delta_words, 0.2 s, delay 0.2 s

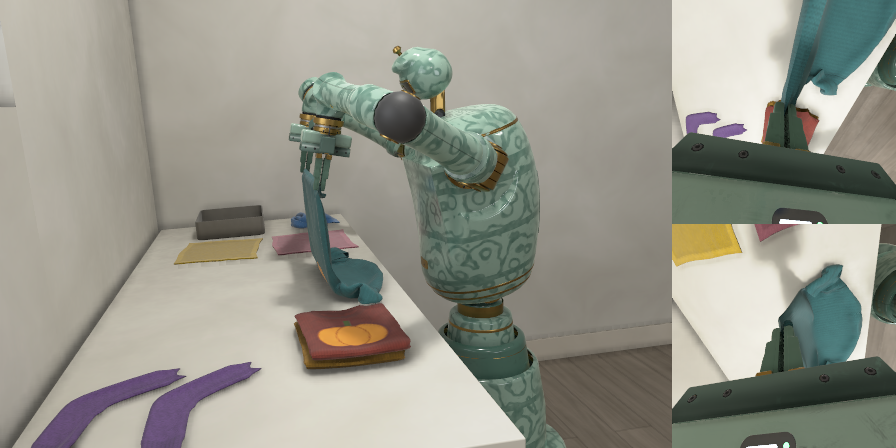R -100 193 1629, -20 98 -2, 97 20 14, 3. L -50 195 1311, -21 98 -4, 97 21 15, 3. Base. Camera 1282, -1 22 98, 100 6 0

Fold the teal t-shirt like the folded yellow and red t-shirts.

R right 25 near 2 tipaway 0 close 2 L right 26 near 3 tipaway 0 close 2 B524494501
